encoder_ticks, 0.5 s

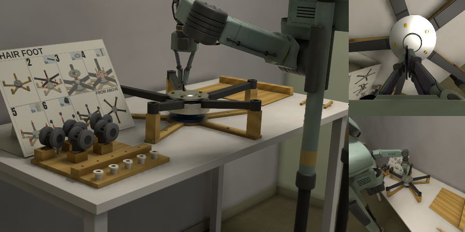R joints -78 106 76 124 70 92 10, 596 86 149, 2 1 -100, -85 -52 -2, 4. Torso joints 601. Base. Camera -558 1474 513, 63 -73 -26, -75 -66 3
1155,3253,2908,3463,2844,3095,2167,4,601,0,0,2048

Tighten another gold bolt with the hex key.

1066,3267,2902,3499,2826,3085,2019,0,601,0,0,2048
